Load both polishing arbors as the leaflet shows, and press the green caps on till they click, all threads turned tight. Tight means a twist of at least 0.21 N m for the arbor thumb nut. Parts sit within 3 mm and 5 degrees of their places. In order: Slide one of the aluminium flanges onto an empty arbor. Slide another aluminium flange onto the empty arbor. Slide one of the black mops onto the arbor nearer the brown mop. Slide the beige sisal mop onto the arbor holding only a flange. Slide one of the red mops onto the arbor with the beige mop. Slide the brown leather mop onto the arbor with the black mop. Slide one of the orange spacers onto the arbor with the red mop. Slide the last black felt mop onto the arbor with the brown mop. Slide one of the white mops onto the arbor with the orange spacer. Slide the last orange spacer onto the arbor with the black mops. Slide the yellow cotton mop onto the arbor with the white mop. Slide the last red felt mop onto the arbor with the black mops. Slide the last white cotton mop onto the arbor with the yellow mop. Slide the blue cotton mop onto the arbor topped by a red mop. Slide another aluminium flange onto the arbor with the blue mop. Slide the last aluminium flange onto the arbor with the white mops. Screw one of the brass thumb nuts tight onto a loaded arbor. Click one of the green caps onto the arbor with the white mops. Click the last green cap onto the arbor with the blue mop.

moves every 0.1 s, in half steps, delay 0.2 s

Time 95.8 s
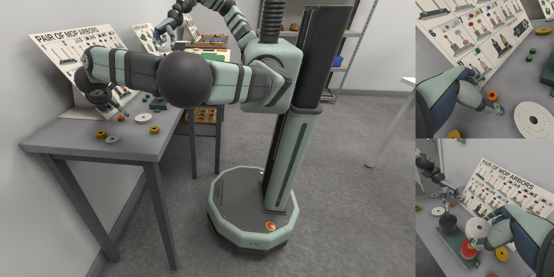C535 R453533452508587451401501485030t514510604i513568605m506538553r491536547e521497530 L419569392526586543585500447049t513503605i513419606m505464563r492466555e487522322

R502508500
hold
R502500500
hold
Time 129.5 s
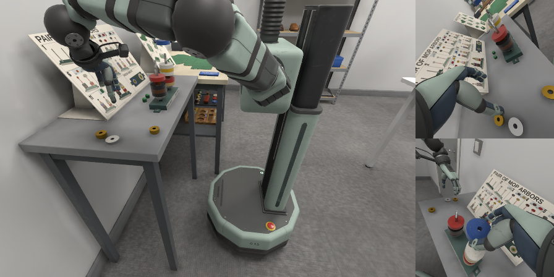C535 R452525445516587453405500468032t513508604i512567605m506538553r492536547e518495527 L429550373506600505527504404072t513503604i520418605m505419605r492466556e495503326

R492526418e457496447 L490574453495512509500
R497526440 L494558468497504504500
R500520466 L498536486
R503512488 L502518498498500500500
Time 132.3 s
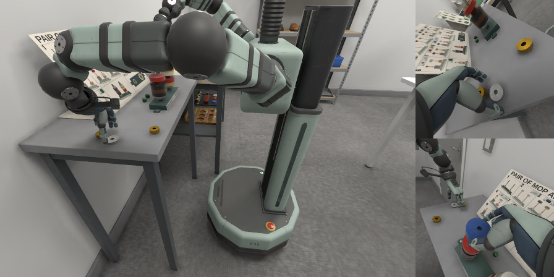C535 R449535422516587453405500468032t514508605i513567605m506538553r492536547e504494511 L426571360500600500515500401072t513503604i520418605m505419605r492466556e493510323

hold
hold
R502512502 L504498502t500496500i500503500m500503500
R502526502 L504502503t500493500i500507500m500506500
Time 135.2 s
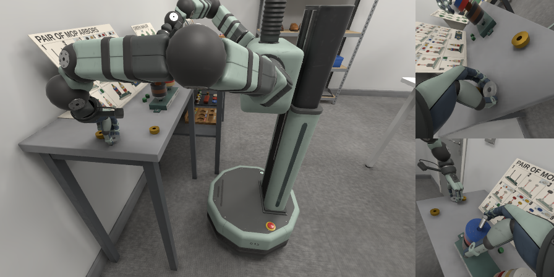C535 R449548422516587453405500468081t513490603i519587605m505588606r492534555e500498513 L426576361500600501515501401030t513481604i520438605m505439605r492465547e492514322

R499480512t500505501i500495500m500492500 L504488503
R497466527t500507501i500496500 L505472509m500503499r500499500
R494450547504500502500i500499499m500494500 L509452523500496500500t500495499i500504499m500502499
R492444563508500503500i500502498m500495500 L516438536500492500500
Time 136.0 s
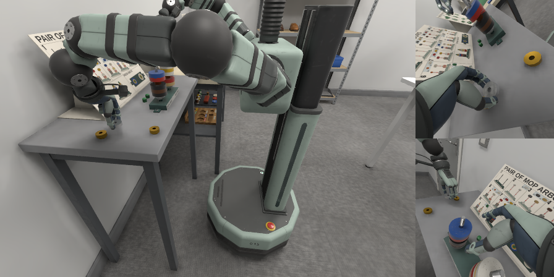C535 R446536435515589457405500468071t513497604i519579607m505582605r492534555e508494518 L429564367500600500521500402030t513482604i520439605m505439605r492464547e495509322

R488484600515500504500i500498499 L529428573500478500500m500503499r500500499
R488496600515500504500i500498499 L531432575502476502500t501491499i500505499m500504499
R488506598517500506500i500504498 L533436577502476502500t501493499
R488518598517502506500i500505498 L534438579502476500500t501492499
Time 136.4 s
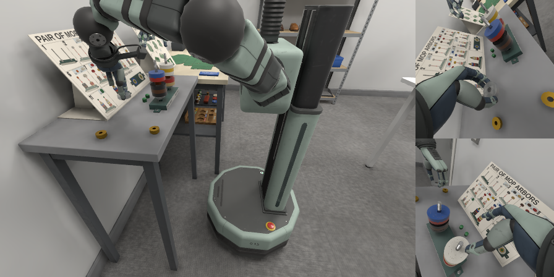C535 R443530456512593466405500468070t512497604i520577608m505582605r492534555e515494523 L435548382500600500536500407030t513481604i520438606m505439605r492464548e498503323

R489526596515502506500i500506497 L534442581500478500500t501491498i499505499
R489536594515500504500i501505498 L536448584500480500500t500494498i499504499m500502499e493464545
R491542590517500504500i500501498 L539454588502482500500t500494499e490464550
R490550586517500506500i500502499 L537466586502484500500e492464553
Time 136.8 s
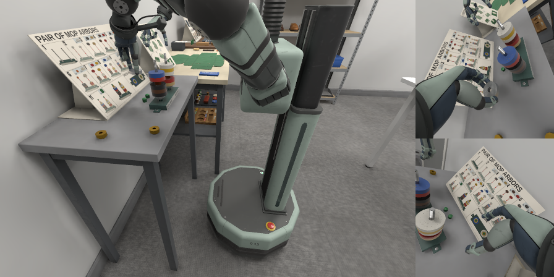C535 R440533477508597476405500469071t512497604i519579607m505582605r492534555e520495529 L441535398500600500552500414030t513482605i520439605m505439605r492464547e500496329

R492556580515500506500 L533482575502490500500t501492499e492472547
R493562577515500504500i500501500 L527498559e490486537
R493566571515502504500 L516508532500498500500t501493499m500502500e490496519
R492570567513502505500 L507512509t500494499
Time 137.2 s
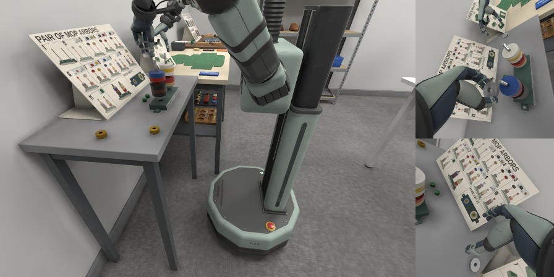C535 R438544496504599487405500468072t512497604i520581605m505582605r492534555e523500534 L449528416500600500561500421030t513482604i520439605m505439605r492464547e498489339

R492574563513500505500 Lr500500501
R493576557511500505500 L502502498
R495570545506500503500
R498556531
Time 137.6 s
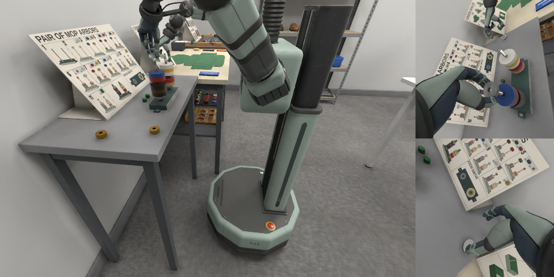C535 R436559512501600497405500469072t512497604i520581605m505582605r492534555e524507539 L451530420500600500562500421030t513482604i520438605m505439605r492464547e497488341

R500536516
R503518506
R502504500
R502500498
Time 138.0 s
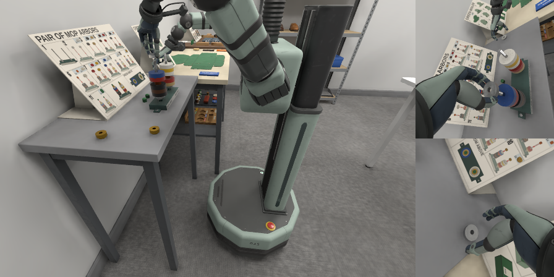C535 R435572519500600499405500468072t512497604i520581605m505582605r492534555e525512542 L451530421500600500562500421030t513482604i520438605m505439605r492464548e497488341

hold
hold
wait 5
R502498496 L502500496
R501498494
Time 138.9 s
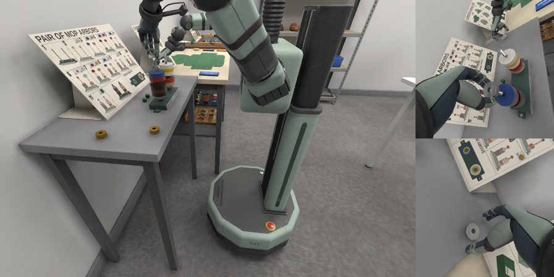C535 R435573519500600499405500468072t512497604i520581605m505582605r492534555e525513542 L451530420500600500562500421030t513482604i520438605m505439605r492464548e497488341

hold
hold
hold
L500506498
L500512498
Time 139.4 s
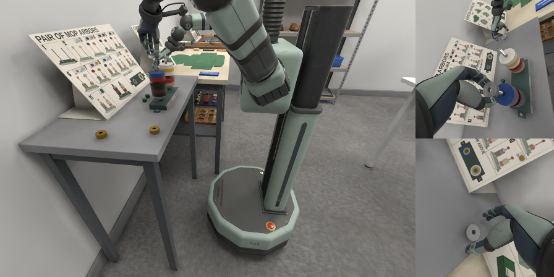C535 R435573519500600499405500468072t512497604i520581605m505582605r492534555e524513542 L451530420500600500562500421030t512482604i520438605m505439605r492464548e497488341

L500516498
L500514498
L502508500t502494499
hold
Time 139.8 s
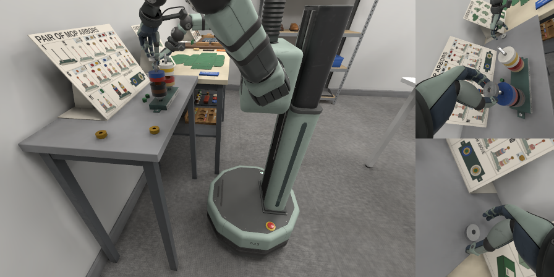C535 R435573519500600499405500468072t512497604i520581605m505582605r492534555e524513542 L450533420500600500562500421030t512482604i520438605m505439605r492464548e497489341

L502500498
L502500498
hold
hold
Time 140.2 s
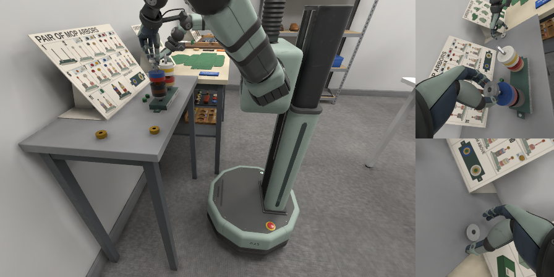C535 R435573519500600499405500468072t512497604i520581605m505582605r492534555e524513542 L450534420500600500562500421030t514482604i520438605m505439605r492464548e496489340

Lt499494499i500504500
hold
hold
R504498500t500504500i500497500m500496500 L502512498
R504502502t500508500i500494500m500492500 L502526498
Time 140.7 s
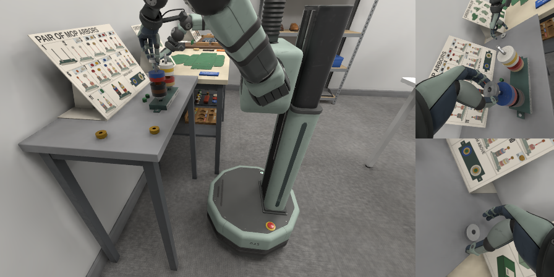C535 R435573519500600499405500468072t512497604i520581605m505582605r492534555e524513542 L450534420500600500562500421030t513482604i520438605m505439605r492464548e496489340

R504514502t500511500i500491500m500489500e497512504 L502534498
R502526500t500512500i500489500m500489500e493518505 L502532498
R502526500t500512500i500489500m500489500 L502524500
R502518498t500512500i500489500m500489500 L502516500
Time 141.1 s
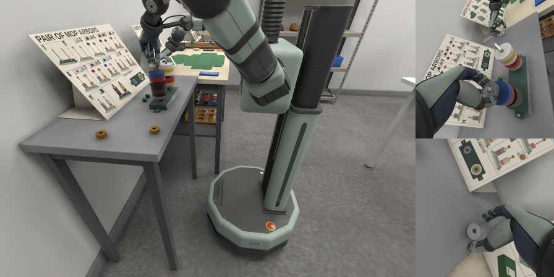C535 R435574519500600499405500468059t512504604i519576605m505575605r492534555e525514543 L450538420500600500562500421030t513482604i520438606m505439605r492464548e495491340

Rt500506500 L502506498
Rt501503500i500498500m500498500
Rt501508499i500496499m500497499r500500498
Ri500497499m500498499
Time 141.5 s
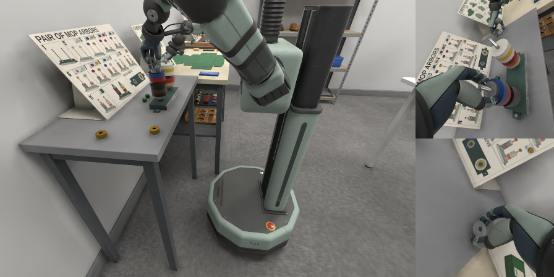C535 R435578519500600499405500468034t512516604i520563606m505562605r492534555e524516543 L450542420500600500562500421030t512482604i520438606m505439605r492464548e494492339

Rt500505499r500500497
Rt500505499i500497500m500497500 Lt502494499i499504499
Ri500496500r500500498
Rt500506499r500500498
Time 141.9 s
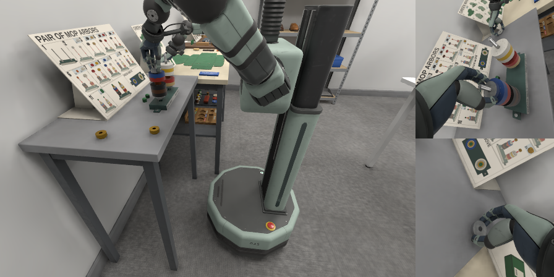C535 R435578519500600499405500468032t513518604i520562605m505562605r492534553e524516543 L450542420500600500562500421030t512482604i520438606m505439605r492464548e494492339

Rt500507499i499495499m500496499r500500498
Rr500500498
Rt500508499r500500498 Lt500496499i499503499
R502488496m500496499r500501498 L504500498t500499500i500501500m500501500
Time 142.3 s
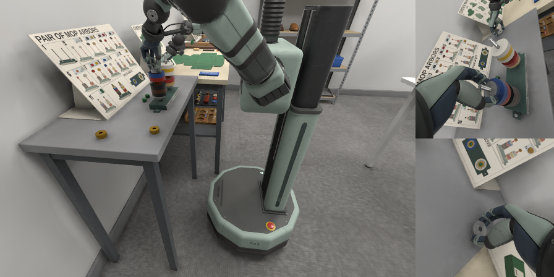C535 R435578519500600499405500468031t512518604i520562605m505561605r492534551e524516543 L450542420500600500562500421030t514482604i520438605m505439605r492464548e494492339

R503474492 Lt500501500i500499500m500499500
R507456477t501509498r500501499
R512444462r500501499 L502496498t500501500i500499500m500499500
R516430448 L502492496t500501500i500499500m500498500
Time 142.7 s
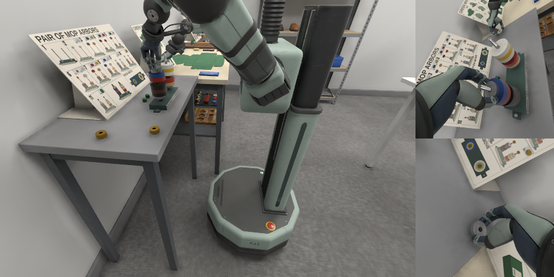C535 R435576519500600499405500469031t512517604i520561605m505561605r492535549e524515543 L450543420500600500562500421032t513483604i520437605m505439605r492464548e494492339

R520422435r500501499 L499486492t500503500i500497500m500497500
R523422425502500500500m500495499 L489480479500498500500t500507500i500494500m500493500r500501502
R524424418 L477478462500496500500t500510500i500491500m500491500r500501504
R524428415t501510498i500495499 L465488440500494500500t500509500m500492500r500501504
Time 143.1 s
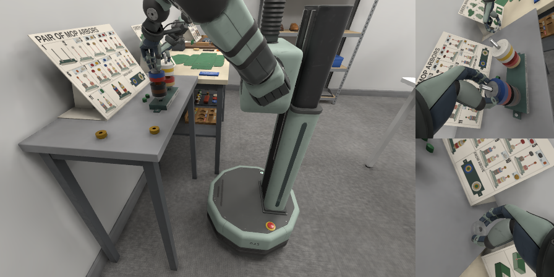C535 R438562509500600499405499469031t512518604i520561605m505561605r492536548e525508540 L450541420500600500562500421035t513484604i520436605m505437605r492464548e494492339

R524430413 L457500425500490500500r500501504
R523432411e487458459 L452512419500486500500t499503500r500501504
R525438410 L452520421500484500500m500499500
R527444408 L452526423498484500500e497530472
